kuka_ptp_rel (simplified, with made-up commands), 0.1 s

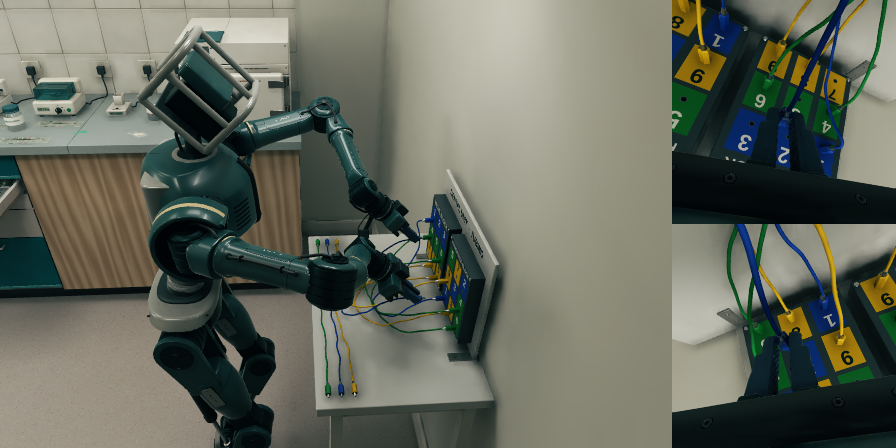R joints 97 33 -119 110 -144 61 -71, 550 -119 127, 70 3 -71, 9 99 13, 12. L joints 101 20 -113 100 -131 68 -73, 575 58 186, 70 3 -71, -17 98 -12, 12. Torso joints 450. Base. Camera 272 -1084 1016, 6 82 -56, 100 -7 1

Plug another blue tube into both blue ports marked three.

R: PTP_REL {A1 0.05, A2 -1.15, A3 -0.30, A4 -3.59, A5 1.45, A6 -3.05, A7 -2.00}
R: GRIP(0.2)
L: PTP_REL {A1 -0.17, A2 -0.42, A3 0.10, A4 -2.13, A5 0.31, A6 -2.76, A7 -2.88}
L: GRIP(0.0)
SET_torso({t1 -1.0})
